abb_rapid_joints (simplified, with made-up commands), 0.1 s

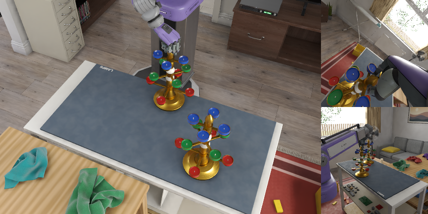R joints -28 103 85 34 -87 -63, 511 374 309, 0 0 -100, -8 100 0, 11, tips 15 26 122, 15 67 123, 6 36 87, -9 31 78, -18 32 70. Torso joints 686. Base. Camera 1416 889 1163, -55 -35 -76, -53 85 0
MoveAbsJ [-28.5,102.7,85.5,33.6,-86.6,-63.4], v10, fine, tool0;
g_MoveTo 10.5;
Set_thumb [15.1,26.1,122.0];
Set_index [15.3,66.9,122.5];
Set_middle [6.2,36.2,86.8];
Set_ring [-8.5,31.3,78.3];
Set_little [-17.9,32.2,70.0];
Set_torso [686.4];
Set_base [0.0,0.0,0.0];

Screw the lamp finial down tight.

MoveAbsJ [-29.1,103.0,71.4,31.0,-82.5,-56.1], v600, fine, tool0;
g_MoveTo 0.0;
Set_thumb [16.6,42.7,116.5];
Set_index [17.8,49.8,119.1];
Set_middle [6.3,34.7,83.3];
Set_ring [-8.5,30.3,74.9];
Set_little [-16.9,31.2,66.1];
Set_base [-0.1,0.2,0.0];
